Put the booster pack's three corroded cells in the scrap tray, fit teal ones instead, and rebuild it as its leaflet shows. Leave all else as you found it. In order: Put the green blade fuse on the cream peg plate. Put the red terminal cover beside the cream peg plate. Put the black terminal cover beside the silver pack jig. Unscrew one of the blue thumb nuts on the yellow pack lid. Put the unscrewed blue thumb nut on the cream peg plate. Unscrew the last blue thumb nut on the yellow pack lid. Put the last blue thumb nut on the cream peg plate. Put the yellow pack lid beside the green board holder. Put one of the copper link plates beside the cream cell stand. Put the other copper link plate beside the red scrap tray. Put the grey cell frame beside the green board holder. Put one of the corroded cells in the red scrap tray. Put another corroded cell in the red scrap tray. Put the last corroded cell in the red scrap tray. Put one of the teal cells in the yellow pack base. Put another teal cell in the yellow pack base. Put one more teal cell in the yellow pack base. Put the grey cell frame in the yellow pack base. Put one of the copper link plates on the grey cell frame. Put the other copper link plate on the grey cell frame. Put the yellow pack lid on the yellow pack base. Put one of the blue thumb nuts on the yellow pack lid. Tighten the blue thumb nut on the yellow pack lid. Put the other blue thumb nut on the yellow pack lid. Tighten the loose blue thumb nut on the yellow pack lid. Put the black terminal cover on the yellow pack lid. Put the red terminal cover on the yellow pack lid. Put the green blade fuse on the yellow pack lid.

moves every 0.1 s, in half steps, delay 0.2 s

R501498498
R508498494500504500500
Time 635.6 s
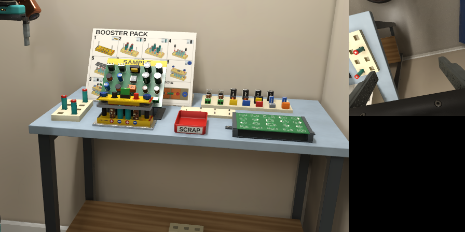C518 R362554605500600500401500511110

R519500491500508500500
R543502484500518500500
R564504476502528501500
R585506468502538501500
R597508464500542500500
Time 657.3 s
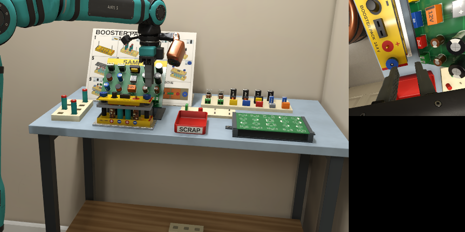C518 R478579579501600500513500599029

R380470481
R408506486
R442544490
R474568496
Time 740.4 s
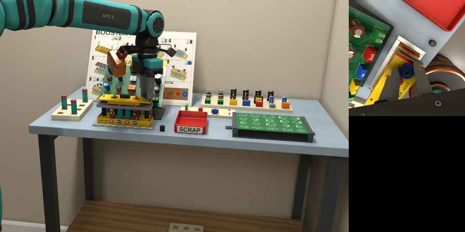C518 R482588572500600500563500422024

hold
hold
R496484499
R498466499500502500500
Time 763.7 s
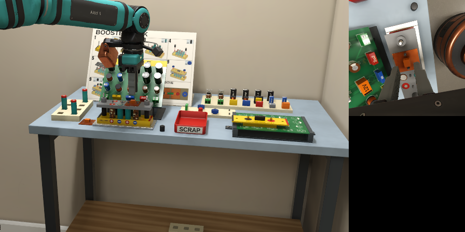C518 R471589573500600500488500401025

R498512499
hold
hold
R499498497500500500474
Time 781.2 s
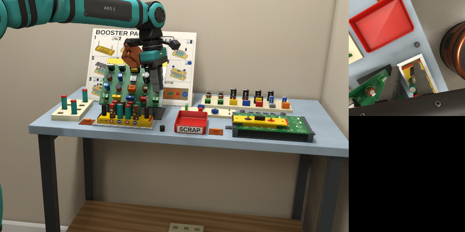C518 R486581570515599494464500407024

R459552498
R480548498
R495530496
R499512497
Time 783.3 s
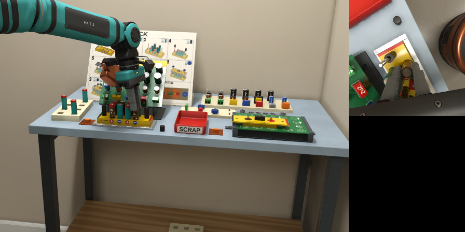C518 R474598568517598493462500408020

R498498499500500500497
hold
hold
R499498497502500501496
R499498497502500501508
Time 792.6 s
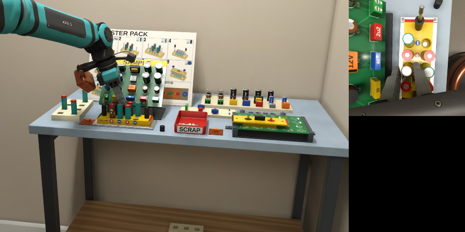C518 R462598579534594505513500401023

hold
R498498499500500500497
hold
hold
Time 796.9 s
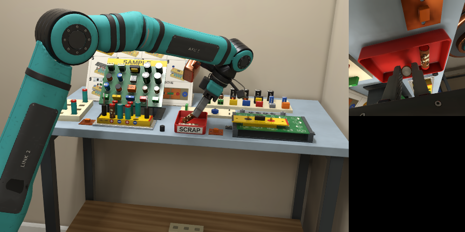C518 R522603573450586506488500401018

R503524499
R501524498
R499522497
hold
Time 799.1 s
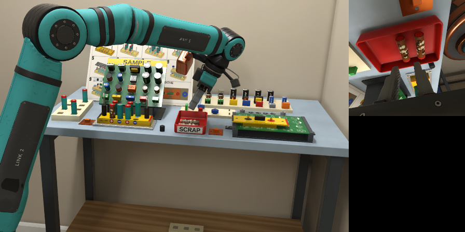C518 R514594573461592505488500401026

R380460496495500456497
R380460496497500457500
R382460496497500457500
R382460496496500459500
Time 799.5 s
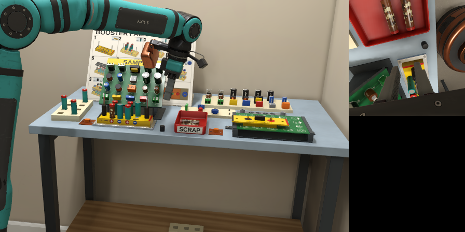C518 R491586572489599501488500401026

R382458496494500458500
R379458498494500458500
R382462496494500458500
R394486496497500463500
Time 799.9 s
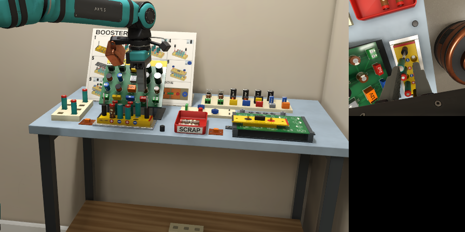C518 R473581572511599498487500401023

R415516496497500470500
R446554498
R475576499
R494580498
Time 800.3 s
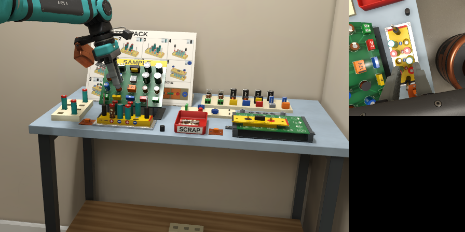C518 R456580571533594496487500401023

R499572497
R499556497
R498542499
R500526500
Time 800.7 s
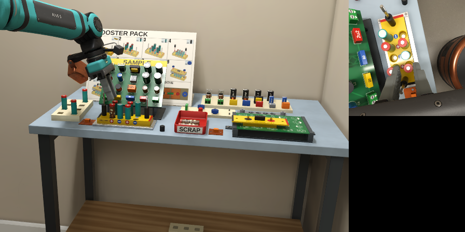C518 R454593571534594495487500401023

hold
hold
R499496497
R499496497501500498497
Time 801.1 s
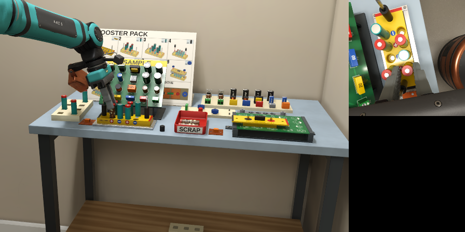C518 R454598571534594496487500401023

R499496497501500498496
hold
R498498499500500500497
hold
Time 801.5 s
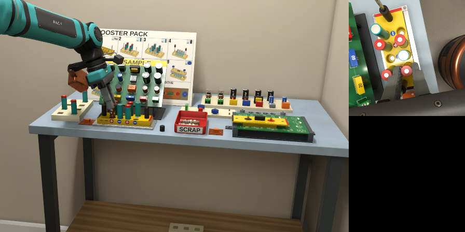C518 R454597571534594496487500401019

hold
hold
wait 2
R501484498
R501464498
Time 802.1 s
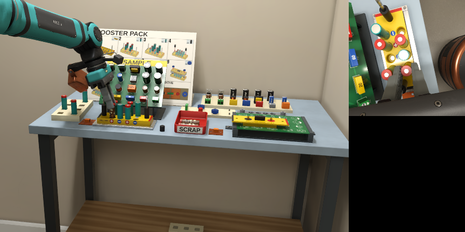C518 R454597571534594496487500401017

R499432497
R499406496
R508388494501500503500
R521388486501500509500
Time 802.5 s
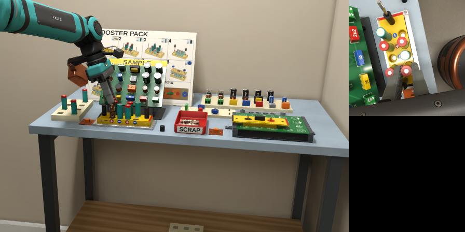C518 R454589571534594496487500401017

R551424472503500518500
R581468454504500526500
R603508444504500533500
R610522444504500535500
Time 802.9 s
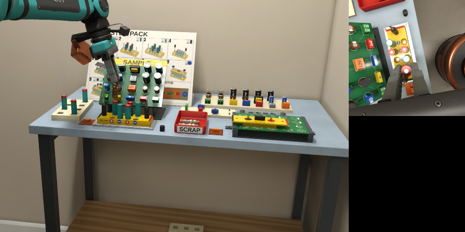C518 R461574567526597497488500401017

R610528451503500537500
R613528462505500537500
R615528480504500539500
R615528501506500542500
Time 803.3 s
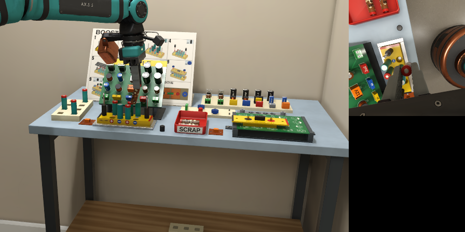C518 R483579559501600500488500401017

R611526527504500541500
R606526548504500539500
R599524565505500537500
R592524575505500537500
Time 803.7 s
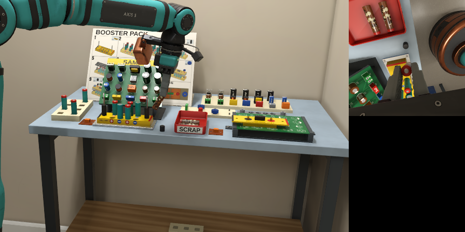C518 R500584562479598503488500401017

R587522582505500537500
R583528583504500535500
R565544567504500526500
R544560545503500518500
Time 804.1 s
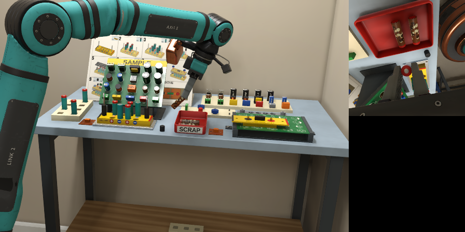C518 R518589578456589505488500401017

R521560521501500509500
R506550508
R500530500
hold
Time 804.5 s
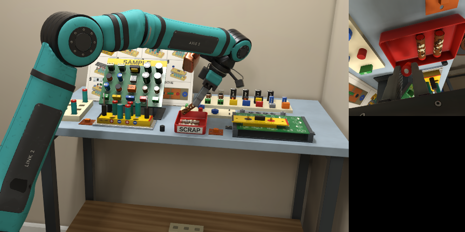C518 R522599582450587506488500401017

hold
hold
R498502499
R500506500
R503512499
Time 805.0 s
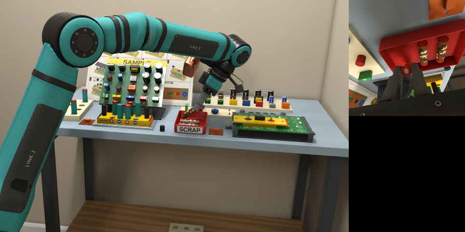C518 R522601582450587506488500401017

R507514498
R509518497
R508522496
R505524497
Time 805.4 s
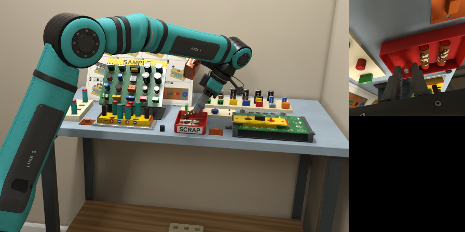C518 R524603582450587506488500401017

R503524499
R501524498
R498522499
R497514497
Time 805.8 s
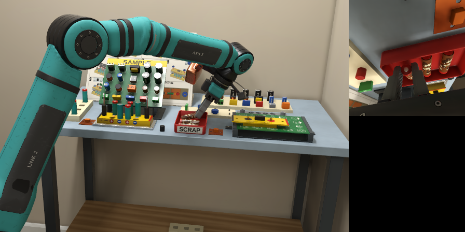C518 R525608582450587506488500401018

R496506499500500500508
hold
R498496499
hold
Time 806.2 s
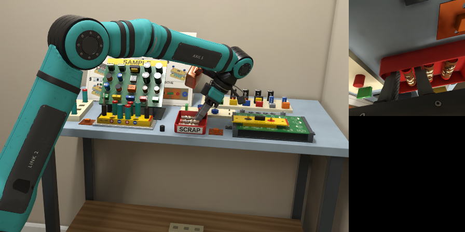C518 R524610582450586506488500401026

hold
hold
hold
R499482497
R499462497
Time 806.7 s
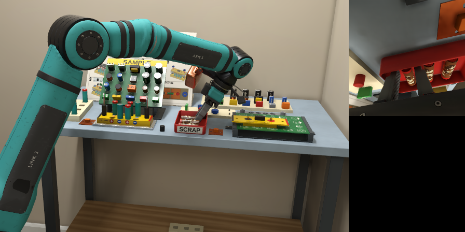C518 R524610582450586506488500401026

R499430497
R494406498
R482388498501502496500
R463388499500504494500
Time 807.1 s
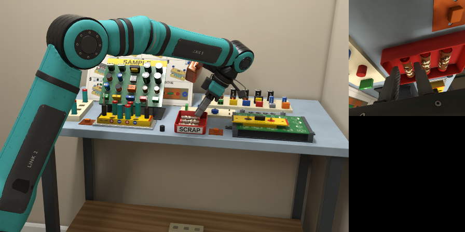C518 R525601582450586506488500401026

R429414501499510489500
R397448501498514487500
R375476503497518484500
R369486503497518482500
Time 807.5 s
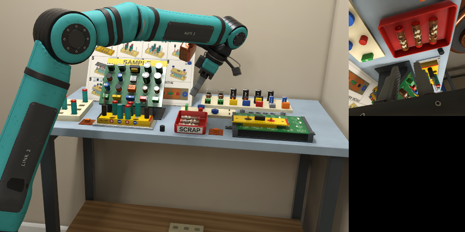C518 R515586582455589508483500401026

R369488503497520482500
R370488501495520482500
R370488501495520482500
R370488501495518482506
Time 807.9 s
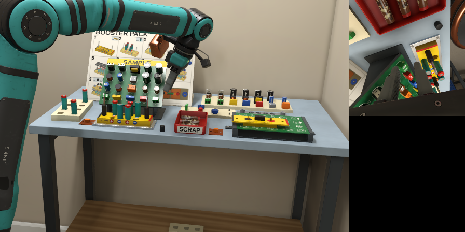C518 R493584583466593510472500404026

R370488501495518484500
R368486500495518484500
R368486500493518483500
R368486500493518483500
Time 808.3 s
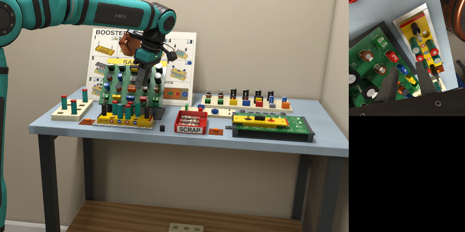C518 R470582583477597510461500408032

R370486501492520485500
R370488501492520485500
R368488498492518485500
R368488498492518485500
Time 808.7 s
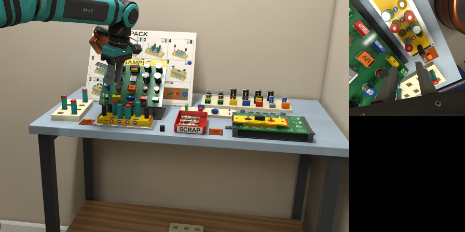C518 R448580583488599507451500413032

R373494498492518487500
R383506499492516487500
R415536498492512491500
R448562498
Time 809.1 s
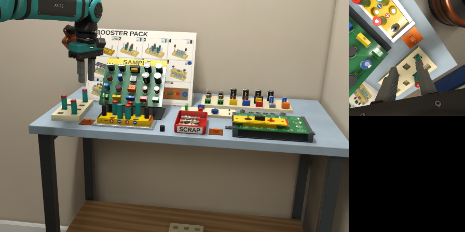C518 R426580583498600502442501419032

R480568498498504499500
R494556498
R499532497
hold
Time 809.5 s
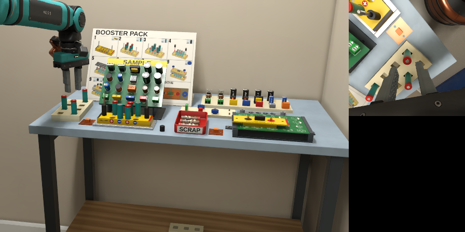C518 R420590583500600500439500421032

hold
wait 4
R501500498
hold
hold
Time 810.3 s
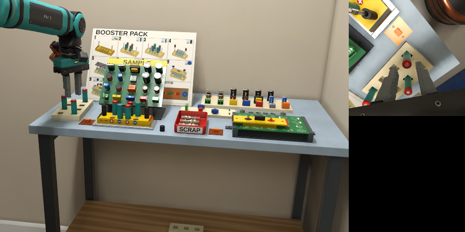C518 R420592583500600500439500421032

hold
R501506498
R501514496
R501526496
R501530496
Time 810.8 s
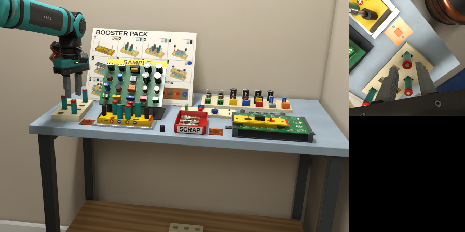C518 R420593583500600500439500421032

R501530498
R501524498
R499516497
R499506497
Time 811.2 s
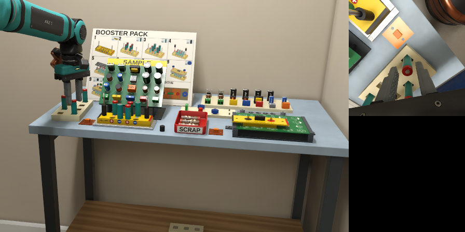C518 R420599583500600500439500421032

hold
hold
R500498500500498500468
hold
hold
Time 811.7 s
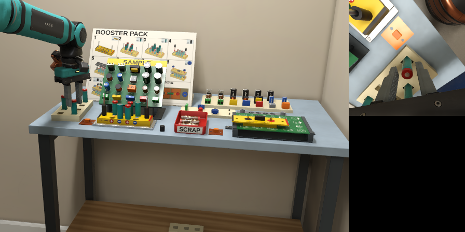C518 R420600583500600500439500421032

hold
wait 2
R499484497
R499468497
R501438496
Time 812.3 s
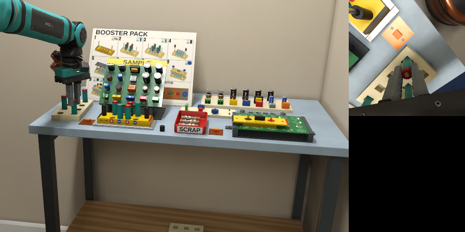C518 R420600583500600500440500420016

R508416494
R531406487500492500500
R557408478500484500500
R583420470500478500500
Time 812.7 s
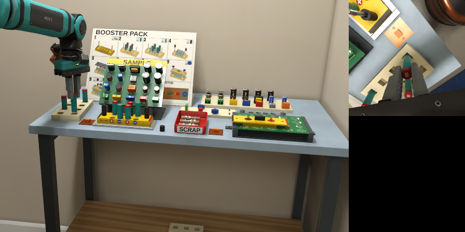C518 R422588582500600500441500420016

R597430464500474500500
R602438461501472498500
R603444459501470498500
R600458462501472498500
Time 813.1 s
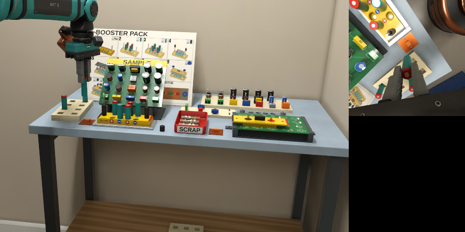C518 R437575577499600500453500412016

R591480464499476497500
R564518476499482497500
R536552486
R510564495
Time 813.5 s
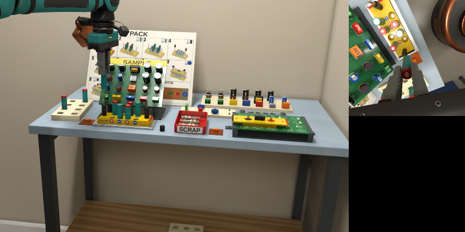C518 R451570572500600501466501406016

R501552498
R499530497
hold
hold
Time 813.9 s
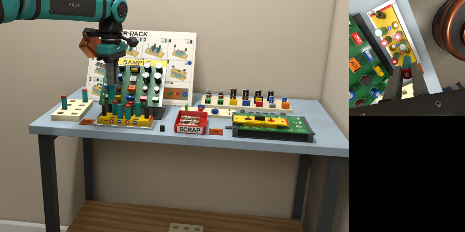C518 R454580571500600500468500405016

hold
hold
R496510499
R496526499
R496550499
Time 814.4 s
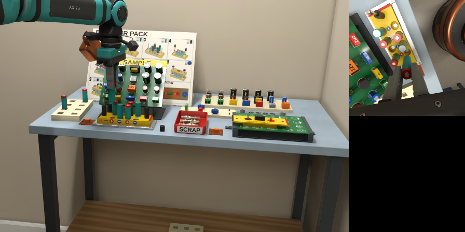C518 R454581571500600500468500405016

R498564499
R498566499
R498558499
R499546497
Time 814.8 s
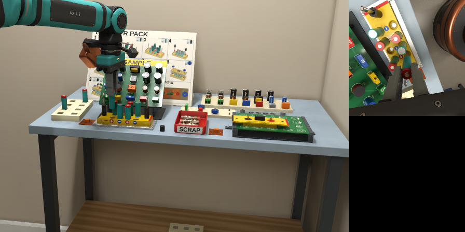C518 R454591571500600500468500405016

R499538497
R499522497
hold
hold
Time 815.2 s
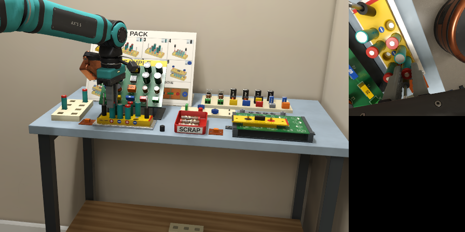C518 R454598571500600500468500405016

hold
R498498499499500502510
R498498499499500502507
hold
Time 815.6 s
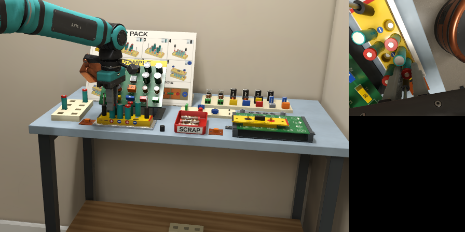C518 R454599571500600500468500405025

R499498497
R499494497
R499482497
R499462497
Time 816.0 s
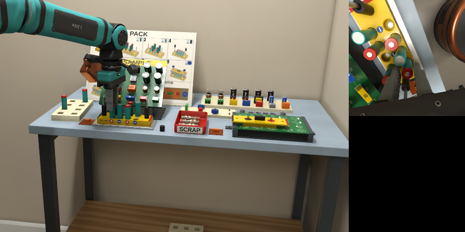C518 R454599571499600500468500405023

R496428499500502500500
R491406501502506501500
R479416508503518505500
R464448516505532512500
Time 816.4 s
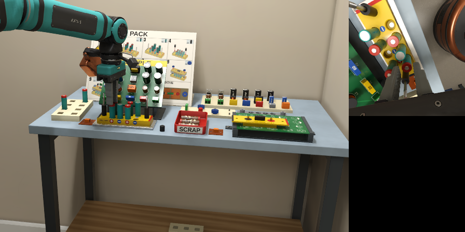C518 R454589571499600500467500405023

R451480522508542515500
R446496525509544518500
R447502523510544516500
R449504524512544516500
